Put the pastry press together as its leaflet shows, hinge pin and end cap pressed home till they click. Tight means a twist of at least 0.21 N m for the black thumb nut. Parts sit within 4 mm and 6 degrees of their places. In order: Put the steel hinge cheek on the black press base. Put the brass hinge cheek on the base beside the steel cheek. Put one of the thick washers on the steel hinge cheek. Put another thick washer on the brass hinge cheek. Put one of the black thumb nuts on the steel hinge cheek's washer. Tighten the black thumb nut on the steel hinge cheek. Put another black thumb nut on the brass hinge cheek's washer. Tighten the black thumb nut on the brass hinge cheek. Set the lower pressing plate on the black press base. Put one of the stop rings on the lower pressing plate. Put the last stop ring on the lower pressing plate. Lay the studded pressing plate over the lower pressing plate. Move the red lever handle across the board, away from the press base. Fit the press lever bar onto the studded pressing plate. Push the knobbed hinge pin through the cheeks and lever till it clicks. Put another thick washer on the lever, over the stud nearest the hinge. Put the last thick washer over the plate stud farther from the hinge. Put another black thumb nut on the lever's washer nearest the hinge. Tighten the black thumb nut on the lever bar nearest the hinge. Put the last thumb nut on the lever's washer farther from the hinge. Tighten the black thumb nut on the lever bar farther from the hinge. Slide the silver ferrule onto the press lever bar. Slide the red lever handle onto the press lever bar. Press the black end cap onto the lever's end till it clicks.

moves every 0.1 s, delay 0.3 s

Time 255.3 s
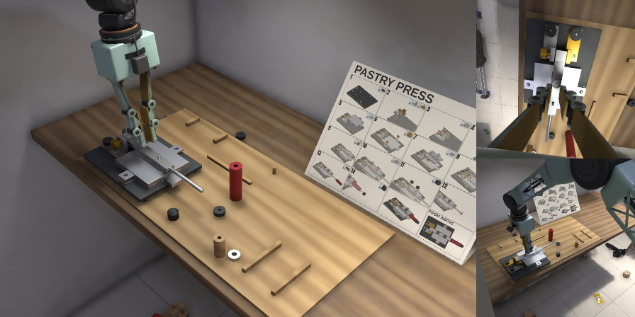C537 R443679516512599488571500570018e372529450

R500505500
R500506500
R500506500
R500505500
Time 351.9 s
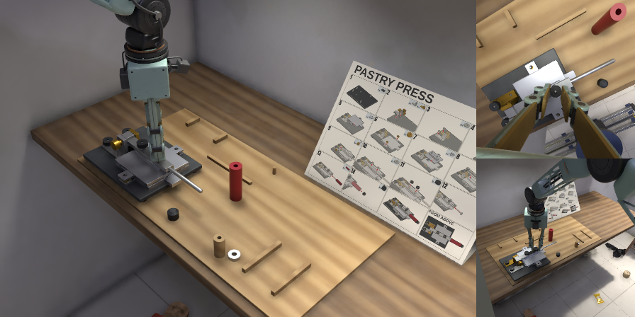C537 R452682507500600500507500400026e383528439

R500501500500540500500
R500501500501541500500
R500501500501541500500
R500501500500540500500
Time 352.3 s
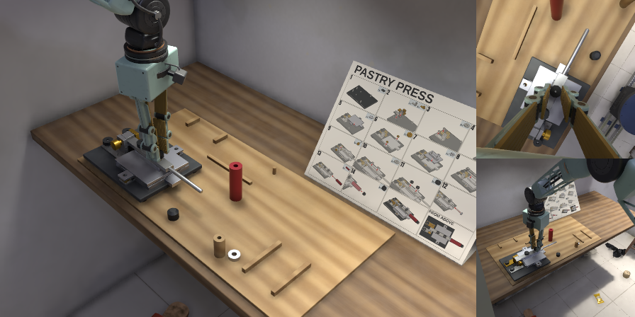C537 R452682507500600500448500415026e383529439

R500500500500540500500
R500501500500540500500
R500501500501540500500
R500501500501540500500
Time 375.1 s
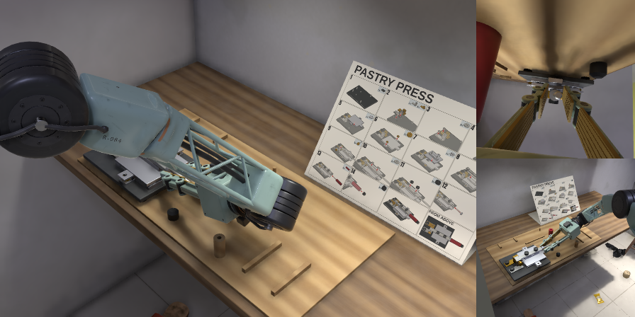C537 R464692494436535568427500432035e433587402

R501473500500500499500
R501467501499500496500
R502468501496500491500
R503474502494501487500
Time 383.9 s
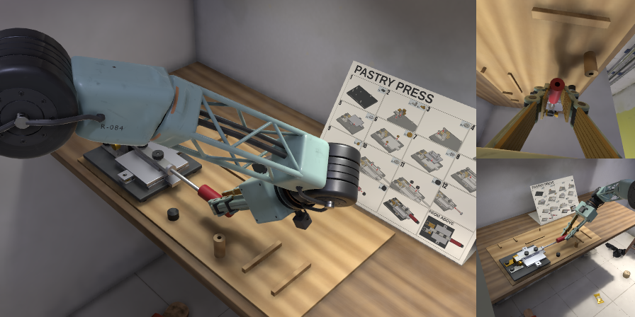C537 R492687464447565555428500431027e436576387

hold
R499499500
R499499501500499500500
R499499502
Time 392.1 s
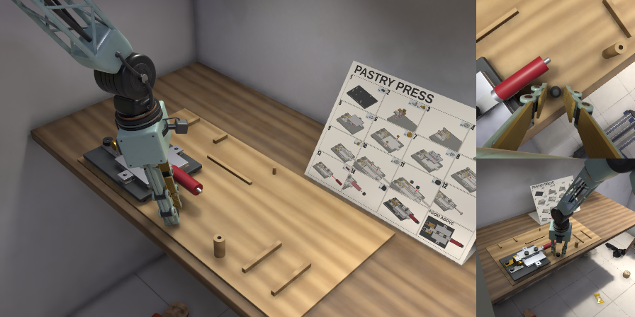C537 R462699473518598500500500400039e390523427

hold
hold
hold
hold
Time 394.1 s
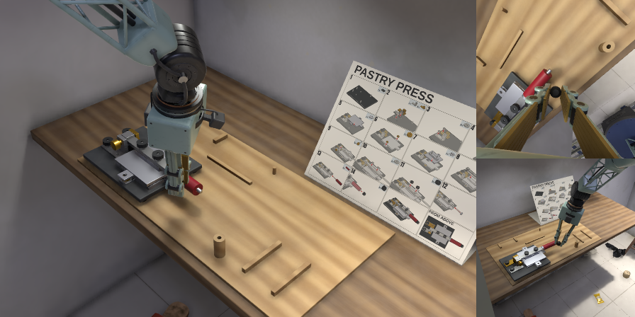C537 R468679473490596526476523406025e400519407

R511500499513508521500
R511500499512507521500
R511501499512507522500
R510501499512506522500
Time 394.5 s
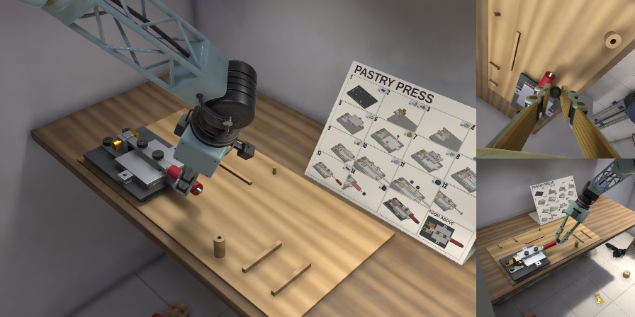C537 R472679473469584545458530414025e414533398

R510502500511506523500
R510502500511506524500
R511502499511505523500
R510506499510504522500
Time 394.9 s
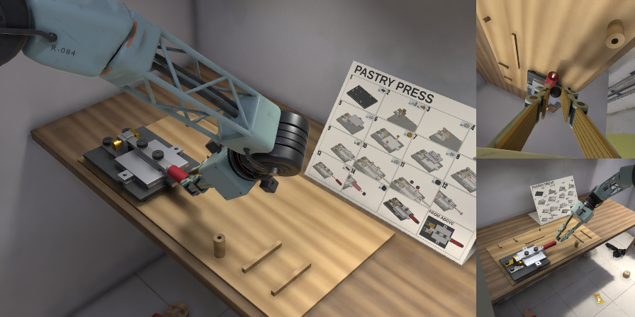C537 R476678473454568557443526422025e427554391

R509512499509503521500
R507518499508502519500
R506524498507502517500
R504525500506502513500
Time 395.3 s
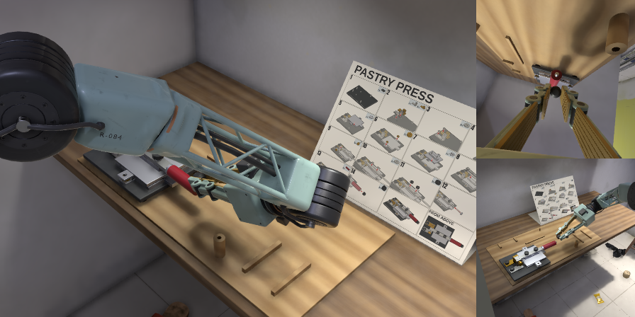C537 R482679472439541567431513429025e437581387

R501520500505502508500
R499513500503502504500
R500507499
hold
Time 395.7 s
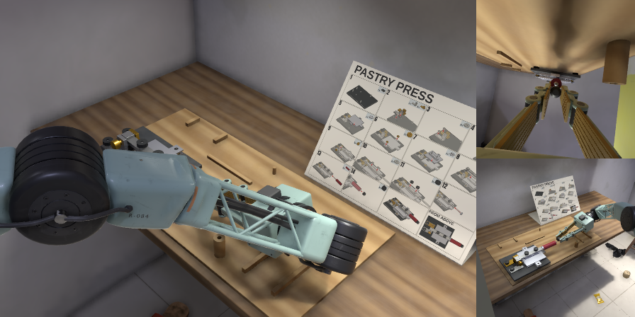C537 R485687472432522570428502430025e441613385

hold
hold
R499500501
R498501502499499500500
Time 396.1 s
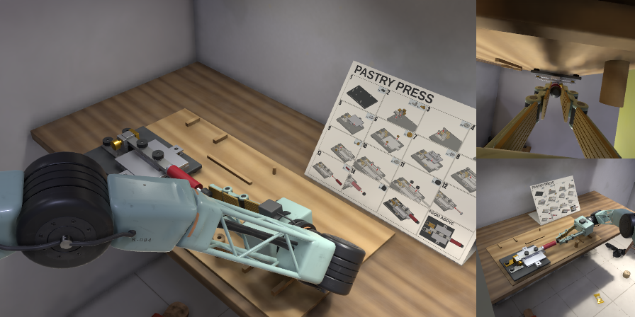C537 R485691472433518572427501431025e441619384

R498501502
R498500502
R497500502
R497500503
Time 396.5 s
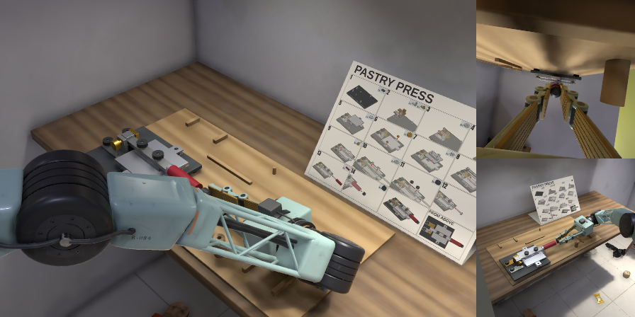C537 R484691472432519571427501431025e441619384

R497500503
R497500503
R498500503500500499500
R499500502
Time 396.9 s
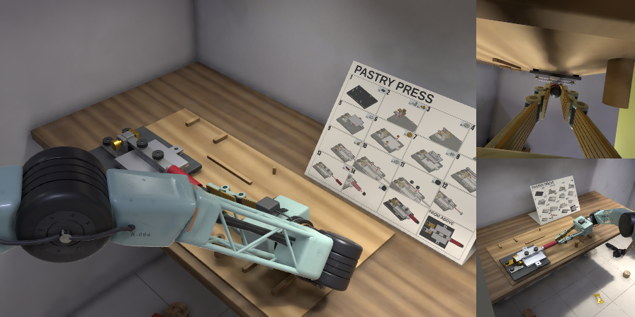C537 R483691473432519571428501431025e441618385

hold
hold
hold
hold
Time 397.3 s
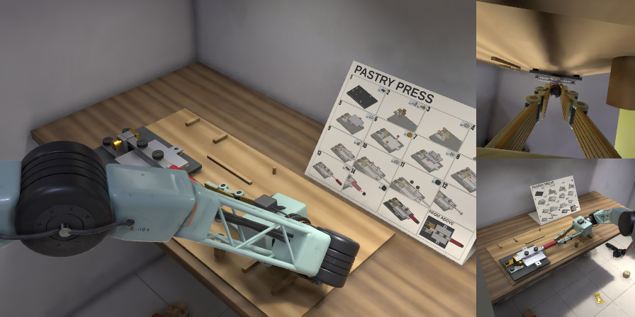C537 R482691474432519571428501431025e441616386

hold
R499500500
R498500501
R498500503
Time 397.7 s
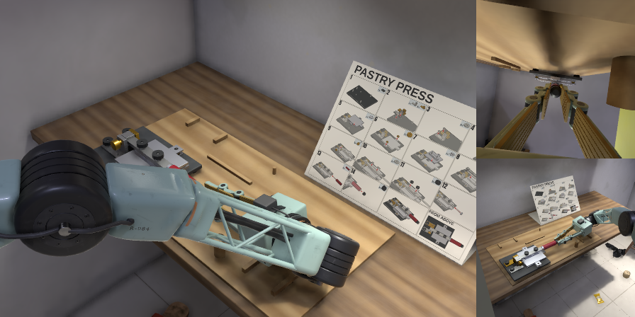C537 R482691474432519571428501431025e441616386

R497500504
R496500504
R495500505
R495500505
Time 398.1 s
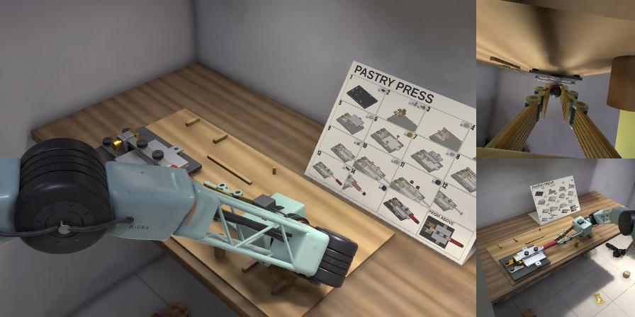C537 R482691475433519571428501431025e441615386

R495500505
hold
hold
hold
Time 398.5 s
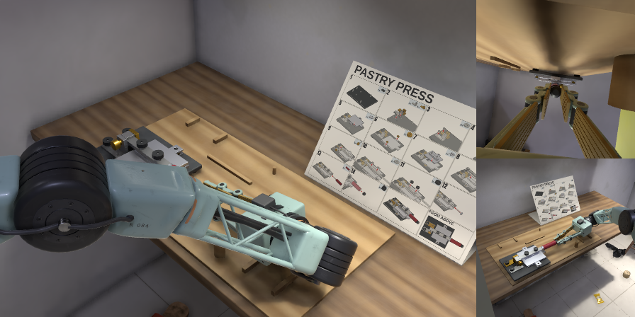C537 R482691475433519571427501431025e441614386

hold
R497501504
R499501502
R501501501
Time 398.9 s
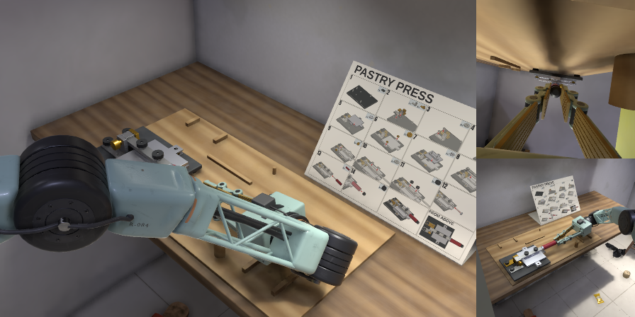C537 R482691475433519571427501431025e441614386

R503501501
R504500500
R504500499
hold
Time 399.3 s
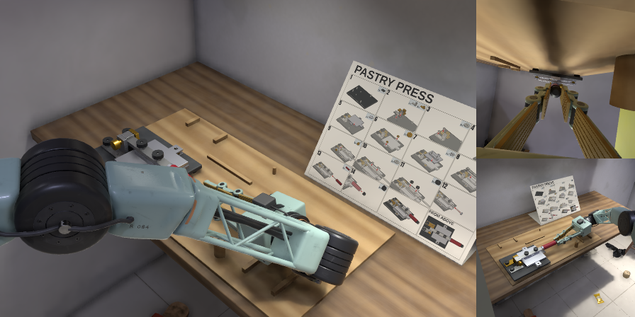C537 R482691475432519571428501431025e441616387

hold
hold
hold
hold
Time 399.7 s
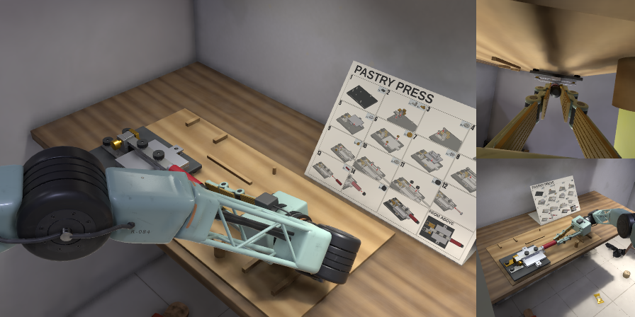C537 R482691476432519570428501430025e440619387

hold
hold
hold
hold
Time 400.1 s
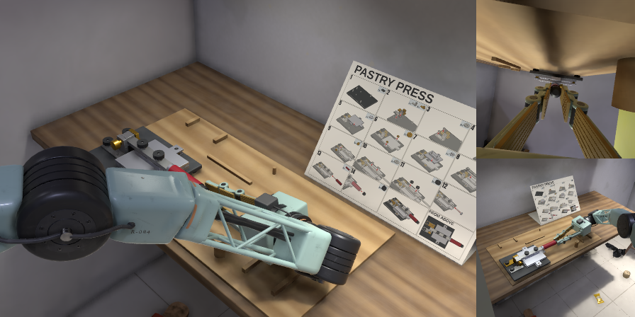C537 R482691475432519570428501430025e440619387

hold
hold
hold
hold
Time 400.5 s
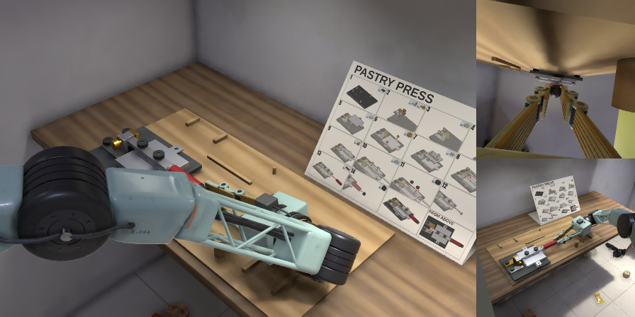C537 R482691475432519570428501430025e440619387

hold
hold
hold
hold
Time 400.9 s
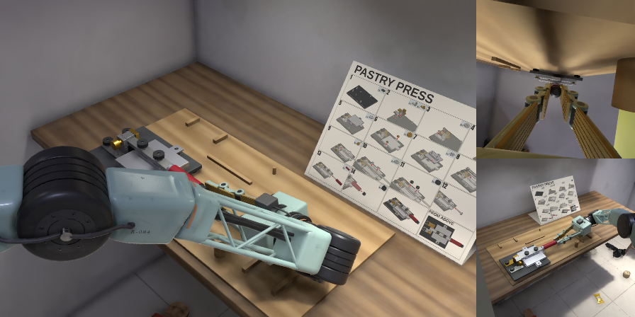C537 R482691475432519570428501430025e440619387

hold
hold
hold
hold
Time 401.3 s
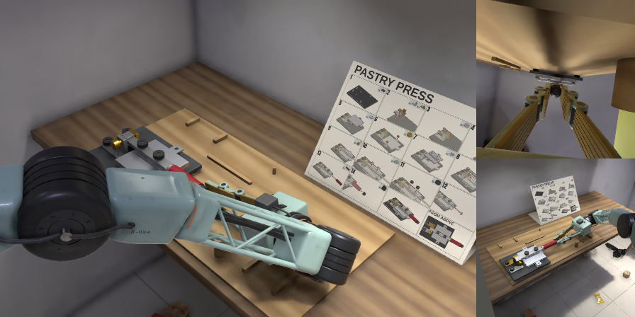C537 R482691475432519570428501430025e440619387

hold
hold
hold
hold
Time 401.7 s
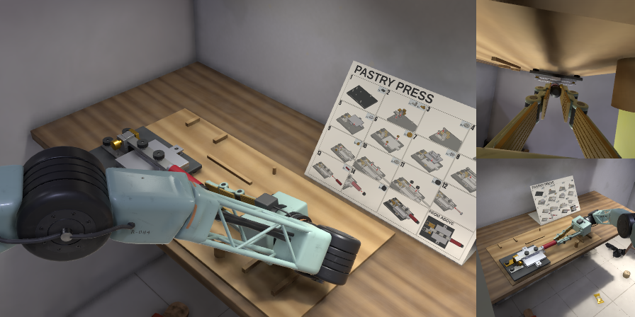C537 R482691475432519570428501430025e440619387

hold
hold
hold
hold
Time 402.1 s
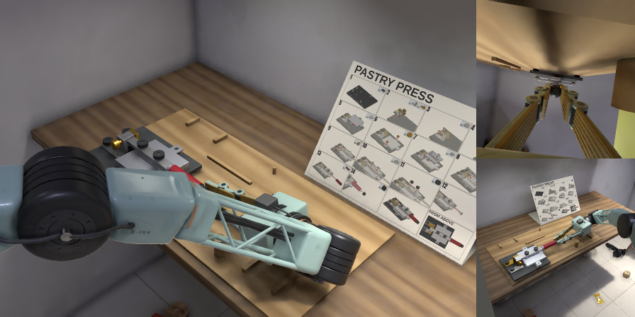C537 R482691475432519570428501430025e440619387

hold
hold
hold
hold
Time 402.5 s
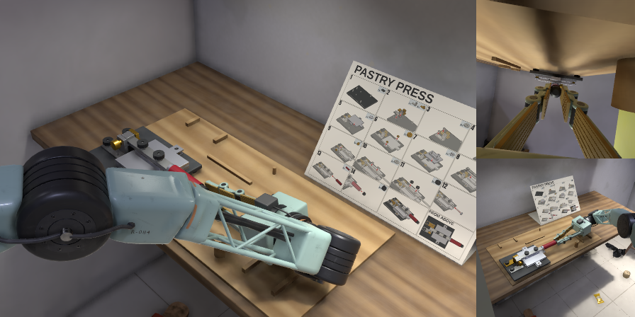C537 R482691475432519571428501430025e440619387

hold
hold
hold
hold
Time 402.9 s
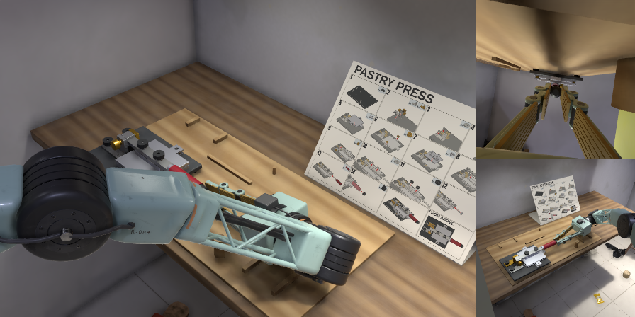C537 R482691475432519571428501430025e440619387

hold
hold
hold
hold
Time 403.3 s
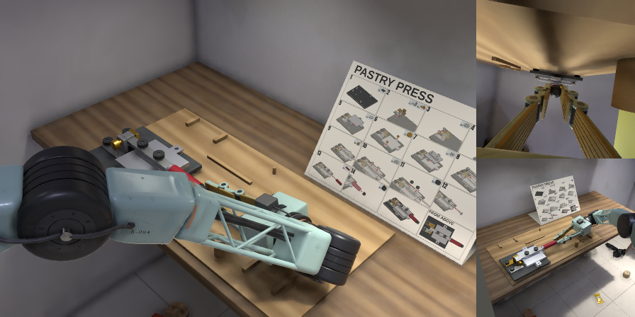C537 R482691475432519571428502430025e440619387

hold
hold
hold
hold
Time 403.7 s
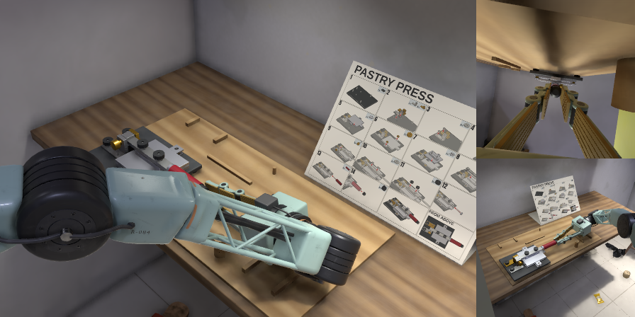C537 R482691475432519571428501430025e440619387

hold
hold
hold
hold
